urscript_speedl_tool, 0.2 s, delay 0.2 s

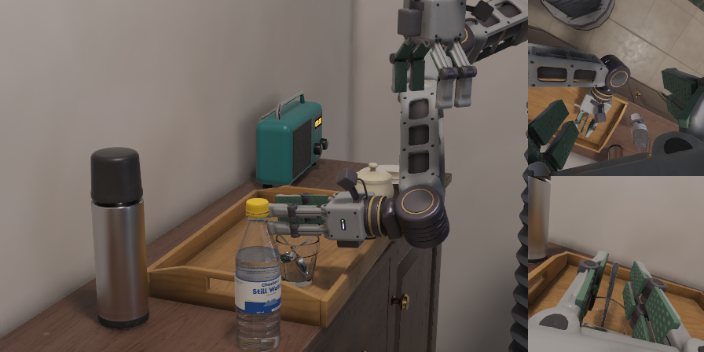R 28 475 1349, -91 12 40, 40 -3 92, 32. L 238 264 1249, 0 100 0, 36 0 -93, 112. Camera 597, 0 29 96, 100 0 0

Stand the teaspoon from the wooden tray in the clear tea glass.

speedl(in_tool([0.070, -0.001, -0.176, 0.01, -0.01, -0.01]), a=5) # right
rq_move(80) # right
speedl(in_tool([0.000, 0.000, 0.000, 0.00, 0.00, 0.00]), a=5) # left
rq_move(0) # left
